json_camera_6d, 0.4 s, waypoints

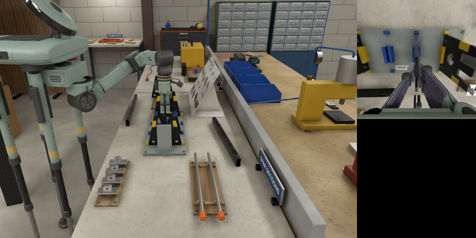R -63 -46 1312, 0 91 41, 1 41 -91, 5. Base. Camera 643, -1 -91 -41
{"arm": {"position": [-0.063, -0.046, 1.312], "rotation": [1.000, -0.005, 0.004, 0.006, 0.408, -0.913], "gripper": 0.005}, "base": [0.000, 0.000, 0.000]}

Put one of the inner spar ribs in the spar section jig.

{"arm": {"position": [-0.063, -0.045, 1.312], "rotation": [1.000, -0.011, 0.001, 0.005, 0.414, -0.910], "gripper": 0.020}, "base": [0.000, 0.001, 0.000]}
